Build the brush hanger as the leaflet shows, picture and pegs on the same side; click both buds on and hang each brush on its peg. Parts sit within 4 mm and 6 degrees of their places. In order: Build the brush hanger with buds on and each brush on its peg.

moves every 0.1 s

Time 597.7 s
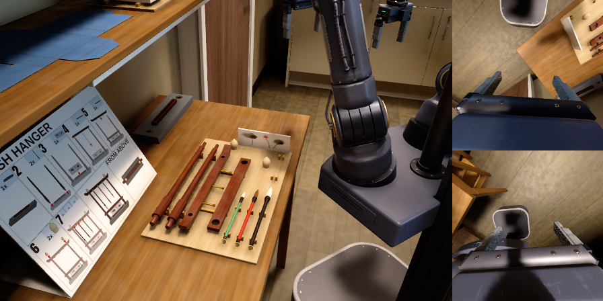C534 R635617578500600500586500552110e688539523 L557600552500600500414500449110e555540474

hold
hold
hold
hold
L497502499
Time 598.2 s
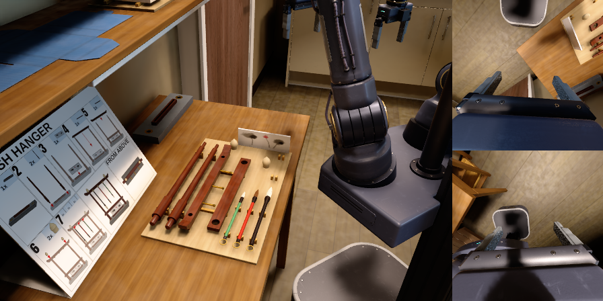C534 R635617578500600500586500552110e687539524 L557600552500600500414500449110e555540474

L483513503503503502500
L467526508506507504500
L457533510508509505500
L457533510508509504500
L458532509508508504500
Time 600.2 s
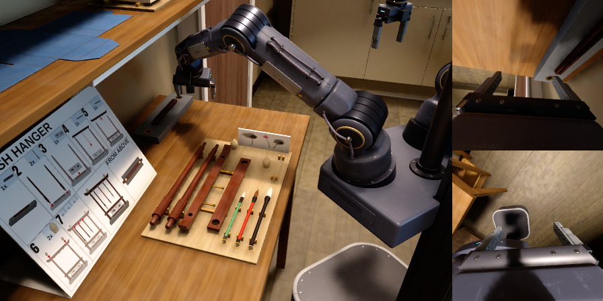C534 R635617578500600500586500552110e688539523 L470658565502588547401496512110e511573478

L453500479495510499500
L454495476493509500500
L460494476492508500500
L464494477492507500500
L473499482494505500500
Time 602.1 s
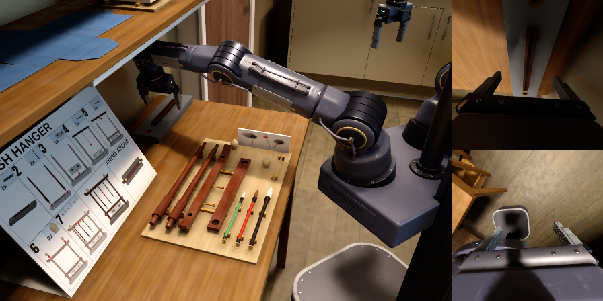C534 R635617578500600500586500552110e688539523 L446660552510594533404500529110e503596486

L503520504
L502520503
L502518501
L502516500
L501511499
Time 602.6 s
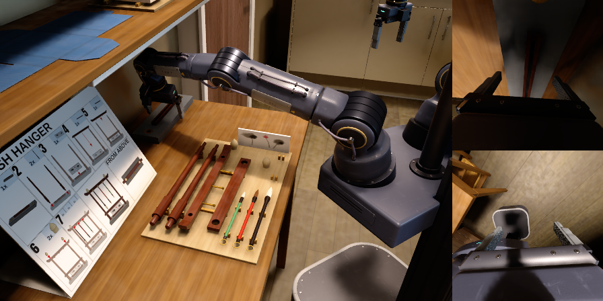C534 R635617578500600500586500552110e688539523 L447670553510594532404500529110e502601487

L500507499
hold
L501500499
hold
L501499499500500500460
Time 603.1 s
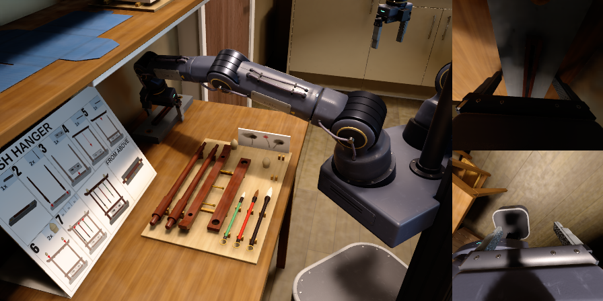C534 R635617578500600500586500552110e688539523 L447672553510594532404500529110e502602487

L501499500500500500460
L501499500500500500460
hold
L501499499500500500460
L501499499500500500490
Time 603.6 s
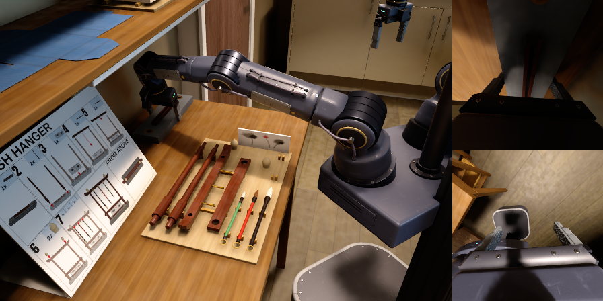C534 R635617578500600500586500552110e688539523 L447672553510594532404500529090e502602487

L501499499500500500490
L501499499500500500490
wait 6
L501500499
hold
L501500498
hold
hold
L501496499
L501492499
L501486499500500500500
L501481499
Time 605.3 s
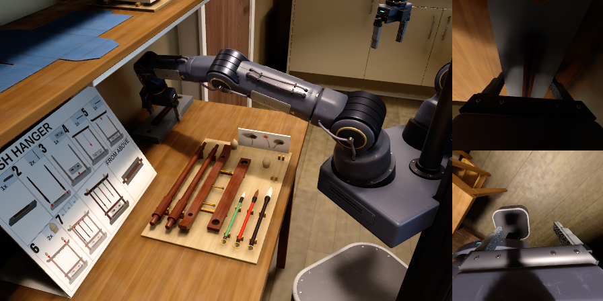C534 R634617578500600500586500552110e688540523 L447672553511594532404501529090e502602487

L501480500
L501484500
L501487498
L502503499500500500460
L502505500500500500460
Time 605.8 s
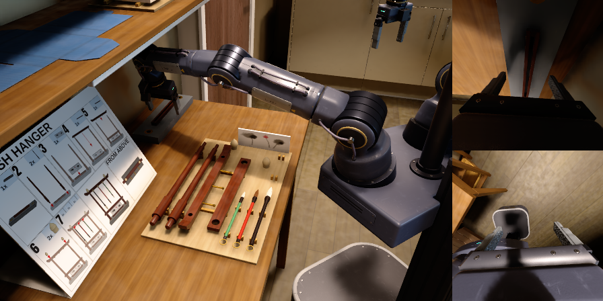C534 R635617578500600500586500552110e688539523 L447666553510594533404500529088e503599487

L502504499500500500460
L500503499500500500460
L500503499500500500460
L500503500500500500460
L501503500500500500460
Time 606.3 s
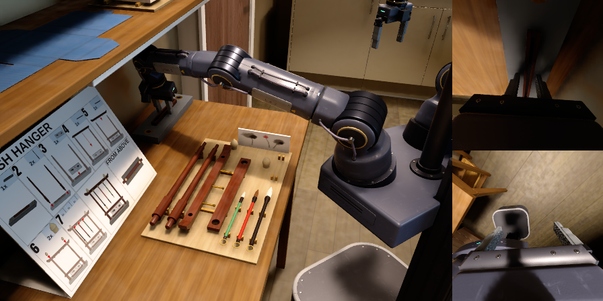C534 R635617578500600500586500552110e687539523 L447667553510594533404500529025e503599487

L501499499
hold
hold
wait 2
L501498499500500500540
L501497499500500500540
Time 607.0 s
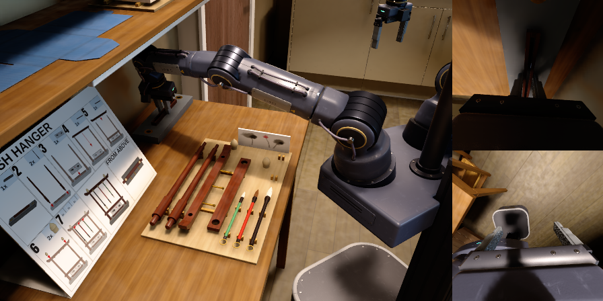C534 R635617578500600500586500552110e688539523 L447667553510594533404500529018e503599487

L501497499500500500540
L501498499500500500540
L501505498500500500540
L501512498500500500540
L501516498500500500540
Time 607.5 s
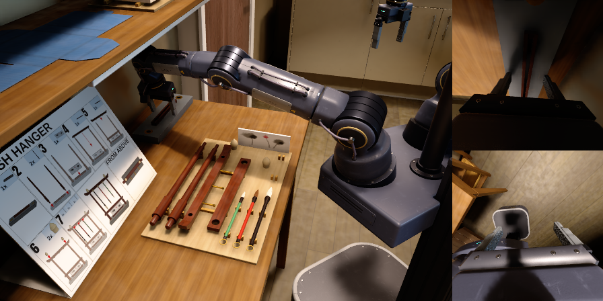C534 R635617578500600500586500552110e688539523 L445667553509594534404499528074e502599486

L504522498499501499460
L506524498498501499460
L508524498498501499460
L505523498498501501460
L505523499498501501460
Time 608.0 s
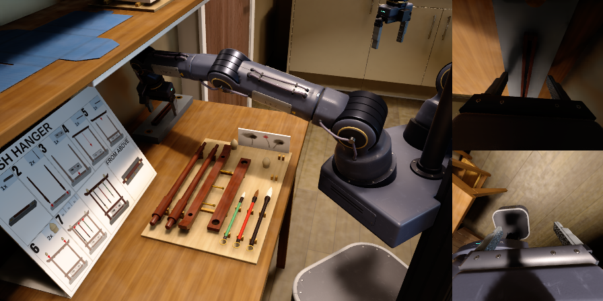C534 R635618578500600500586500552110e687539524 L445667552511593534404501528082e502602487

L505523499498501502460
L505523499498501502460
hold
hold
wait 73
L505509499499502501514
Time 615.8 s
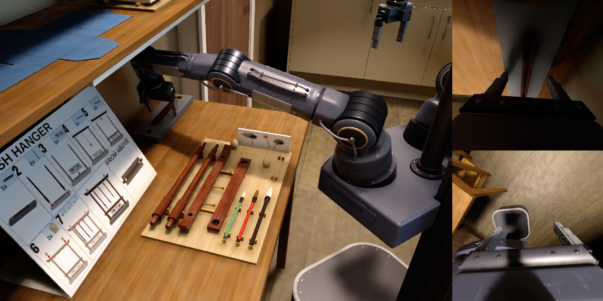C534 R635617578500600500586500552110e687539524 L445667552510594534404501528082e502602487

L505497499499502501528
L504494500
hold
L501497499
hold
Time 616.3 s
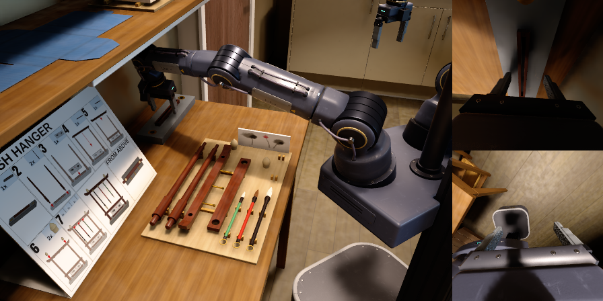C534 R635617578500600500586500552110e688540523 L447665552510594533404500529076e503599486

hold
hold
hold
hold
hold
L501507499
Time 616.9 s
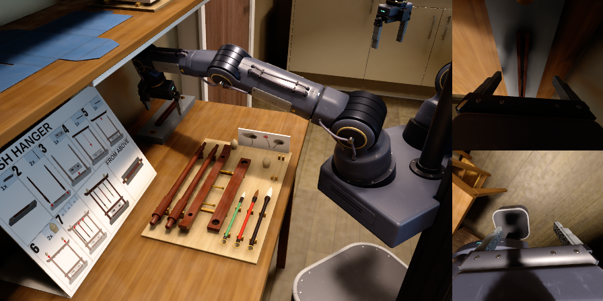C534 R635617578500600500586500552110e688539523 L446666552510594533404500529110e503599486

L501514499500499500500
L501518499
L500522499499500501460
L500523500499500501460
L500523500499500502460
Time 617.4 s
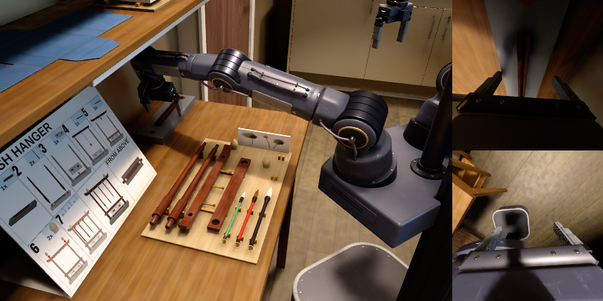C534 R635617578500600500586500552110e687539524 L447667552513593533404503528108e502602487

hold
L498522500500501505460
L492521502500500507460
L491521502500500507460
L492521502500500507460
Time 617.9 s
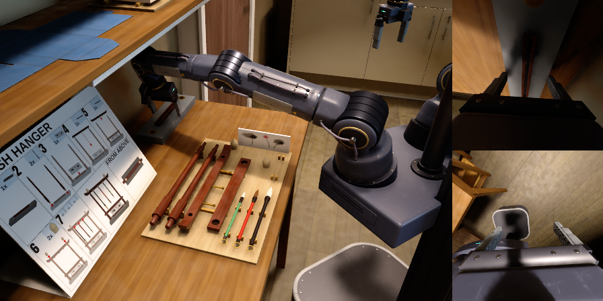C534 R635617578500600500586500552110e687539524 L449667551515594532404506529085e502603488

L492521502501500507460
L492521502501500507460
L492521502501500507460
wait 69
L493521502500500507514
hold
hold
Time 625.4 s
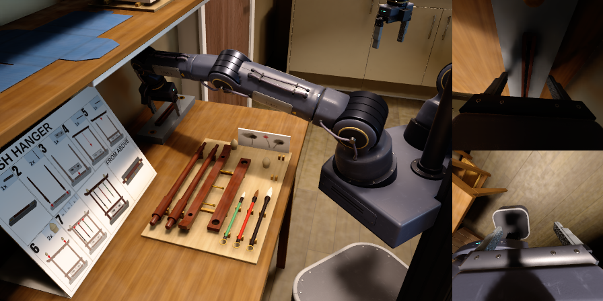C534 R635617578500600500586500552110e687539524 L448667552515593532404505529084e502603488

hold
hold
hold
L498515500
L498502500
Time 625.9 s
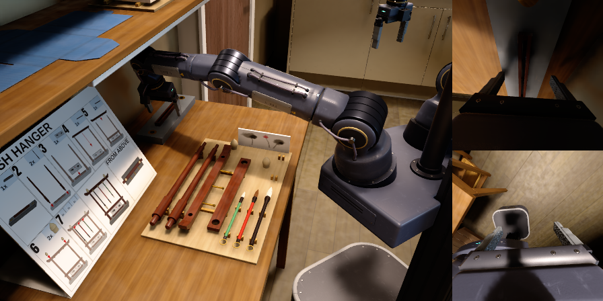C534 R635617578500600500586500552110e687539524 L447667552513594533404503528097e502602488

L501494500500500504513
L507491498
L509491497501499503500
hold
hold
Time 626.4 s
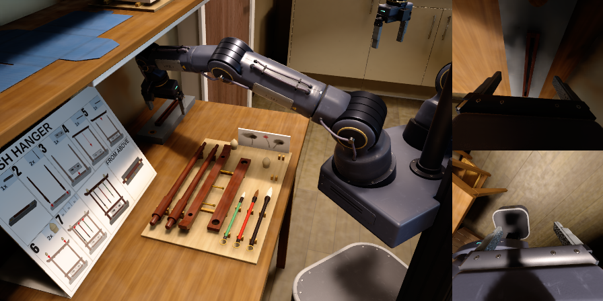C534 R635617578500600500586500552110e688539523 L449665551509594533404500527110e503593483

hold
hold
hold
L502507499
L502515499
L502520499
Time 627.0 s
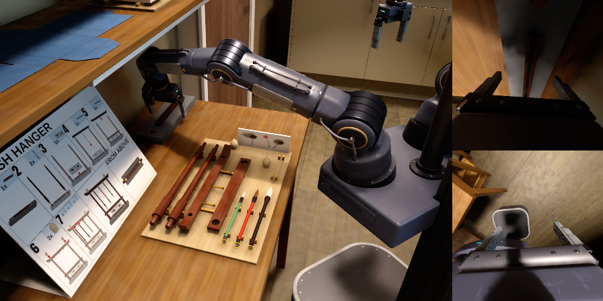C534 R635617578500600500586500552110e688539523 L449669551509594533404500527110e503594483

L501517499
L501511499
hold
hold
L501499500500501500460
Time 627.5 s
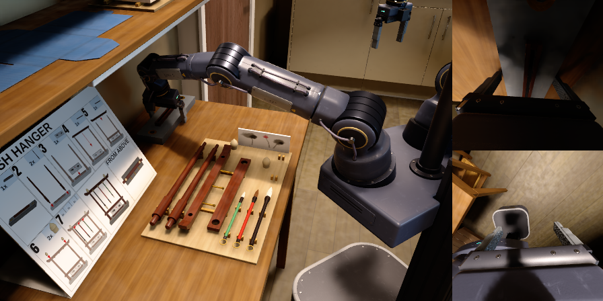C534 R635617578500600500586500552110e688539523 L449673551509594533404500527110e502596483

L501499500500501500460
L501499500500500500460
L501499499
hold
L501499499500500500460
